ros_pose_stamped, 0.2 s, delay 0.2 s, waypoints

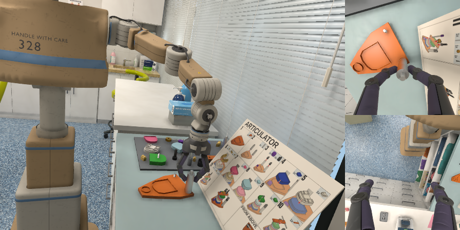R 285 -196 424, 0 0 -100, 0 100 0, 126, tips 0 -74 146, 0 74 147. L 460 464 68, 0 0 -100, 29 96 0, 20, tips 0 19 146, 0 -18 147. Base. Camera 1106 102 509, -88 36 -30, 33 93 15
right_pose: {position: {x: 0.2852, y: -0.1965, z: 0.4241}, orientation: {x: 0.000, y: -1.000, z: 0.000, w: 0.001}}
right_gripper: {position: 0.1261}
right_thumb: {thumb_x: 0.0000, thumb_y: -0.0744, thumb_z: 0.1461}
right_index: {index_x: 0.0000, index_y: 0.0736, index_z: 0.1467}
left_pose: {position: {x: 0.4603, y: 0.4639, z: 0.0681}, orientation: {x: -0.144, y: -0.990, z: 0.002, w: 0.002}}
left_gripper: {position: 0.0200}
left_thumb: {thumb_x: 0.0000, thumb_y: 0.0189, thumb_z: 0.1459}
left_index: {index_x: 0.0000, index_y: -0.0177, index_z: 0.1467}
base: {forward: 0.0000, left: 0.0000, turn_left: 0.000}

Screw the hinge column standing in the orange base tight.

right_pose: {position: {x: 0.2852, y: -0.1964, z: 0.4241}, orientation: {x: 0.000, y: -1.000, z: 0.000, w: 0.001}}
left_pose: {position: {x: 0.4611, y: 0.4637, z: 0.0679}, orientation: {x: -0.582, y: -0.813, z: 0.003, w: 0.001}}
left_gripper: {position: 0.0045}
left_thumb: {thumb_x: 0.0000, thumb_y: 0.0109, thumb_z: 0.1427}
left_index: {index_x: 0.0000, index_y: -0.0059, index_z: 0.1424}
base: {forward: 0.0001, left: 0.0002, turn_left: -0.001}
